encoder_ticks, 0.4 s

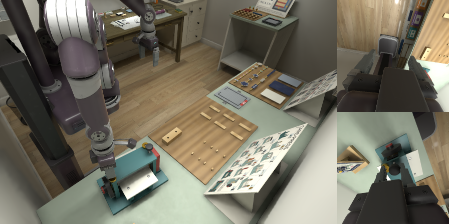R joints 122 12 37 130 87 0 -6, -54 -372 1023, 0 0 -100, 40 91 0, 40. L joints -33 20 26 85 0 50 33, 412 -42 1147, 0 0 -100, 0 -100 0, 94. Torso joints 862. Base. Camera -198 -769 1679, 53 49 -69, 71 -70 5
3439,2189,2469,3531,3041,2049,1983,40,1671,2272,2346,3010,2048,2613,2425,94,862,0,0,2048

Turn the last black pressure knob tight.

3443,2191,2467,3531,2789,2051,1765,39,1670,2273,2345,3009,2047,2613,2426,94,862,0,0,2048
